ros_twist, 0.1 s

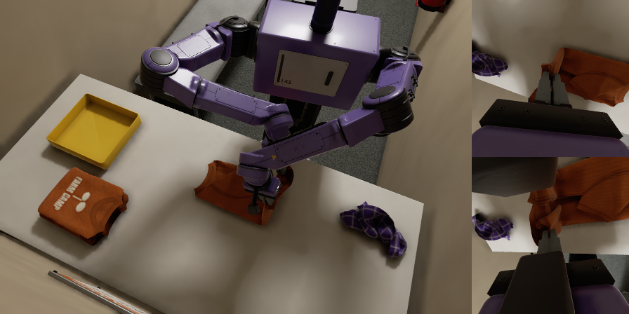R 359 -13 183, 18 24 -95, -17 -95 -27, 3. L 470 -34 179, -2 28 -96, -17 -95 -28, 8. Base. Camera 854 -62 1093, -48 -10 -87, -24 97 2

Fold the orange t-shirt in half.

right_twist: {linear: {x: 0.000, y: 0.044, z: 0.003}, angular: {x: -0.02, y: 0.08, z: 0.04}}
right_gripper: {position: 0.001}
left_twist: {linear: {x: 0.004, y: 0.051, z: 0.001}, angular: {x: 0.00, y: 0.00, z: 0.10}}
left_gripper: {position: 0.007}
cmd_vel: {linear: {x: -0.001, y: 0.000}, angular: {z: -0.12}}
